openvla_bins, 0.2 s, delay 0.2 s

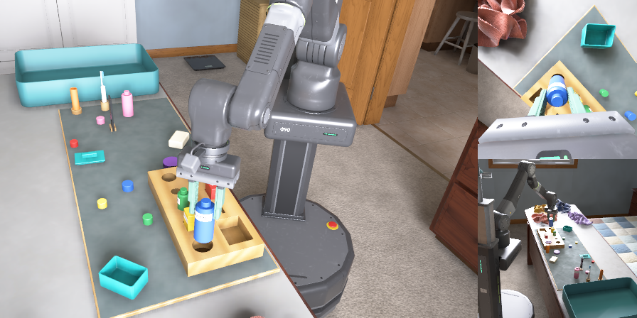R -66 100 842, -10 88 46, -96 -20 17, 39. Base. Camera 1400, 8 -83 -55

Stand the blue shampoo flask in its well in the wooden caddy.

128 128 128 128 128 128 84 128 128 128
